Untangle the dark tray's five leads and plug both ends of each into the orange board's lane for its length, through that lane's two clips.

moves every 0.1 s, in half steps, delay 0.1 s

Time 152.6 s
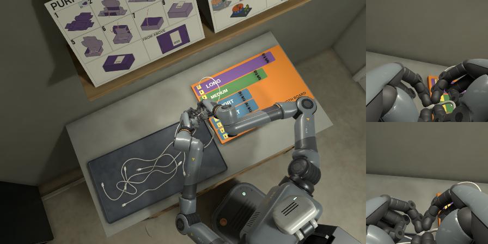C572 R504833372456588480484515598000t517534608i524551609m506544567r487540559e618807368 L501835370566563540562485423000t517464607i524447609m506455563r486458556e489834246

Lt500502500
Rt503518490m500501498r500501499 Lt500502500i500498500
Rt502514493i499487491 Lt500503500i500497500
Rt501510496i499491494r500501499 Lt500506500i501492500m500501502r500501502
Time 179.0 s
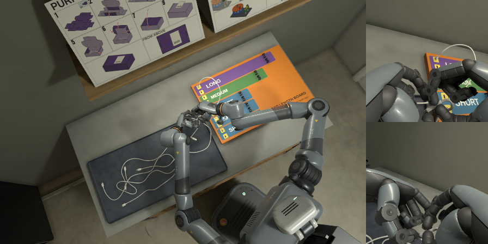C572 R501842370454583469430488571000t517536608i524553608m506545564r487542557e631804365 L498843366583553519543462418009t517471608i526435609m506456575r487460567e489829250

R528420503529498474500 L447482489503500503500
R524390495539498464500 L432494492508500510500
R523374491545500459500 L419508493511500515500
R523368491545500459500 L417516495512500517500
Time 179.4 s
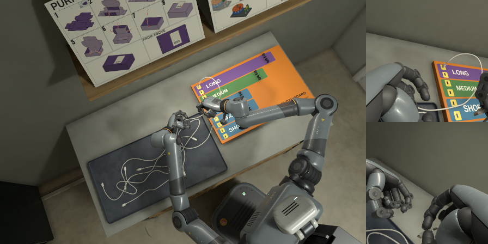C572 R508830372465592482428486568000t517536608i524553608m506545564r487542557e632791365 L488840365582555520544464417009t517471608i526435609m506456575r487460567e486825250

R522368493545498459500 L422516498514502518500
R522368495547498458500 L438512500511500515500
R520368494547500458500e410452507 L455510498507500512500
R516366493544500461500e414446500 L474506498504500507500
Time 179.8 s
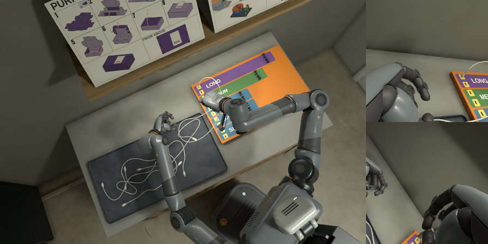C572 R514798372499598518423487563000t517536608i524553608m506545564r487542557e618783368 L469843364574563525547479414009t517471608i526435609m506456575r487460567e484822250

R514362493541500465500e425424486
R514362495539500464500e447402473
R513362497539500466500e464392461
R513362499539500466500e477394451
